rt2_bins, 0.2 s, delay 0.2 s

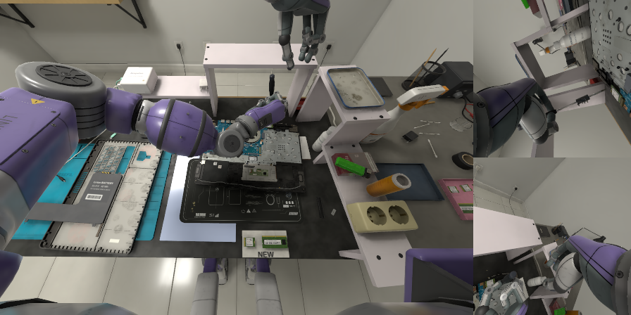R 520 -137 289, -24 -23 -94, 54 -84 7, 26, tips 15 26 125, 24 67 125, 6 67 125, -10 40 66. L 549 -109 151, 98 -15 -16, 11 95 -29, 0, tips 17 -37 105, 19 -53 108, 7 -44 63, -10 -42 56. Base. Head 0 63. Camera 164 0 502, 45 0 -89, 0 -100 0

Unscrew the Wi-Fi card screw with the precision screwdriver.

0 130 128 125 128 135 118 186 128 128 128 128 128 128 128 128 128 128 128 128 127 120 127 144 122 114 255 128 128 128 128 128 128 128 128 128 128 128 128 128 128 128 128 128
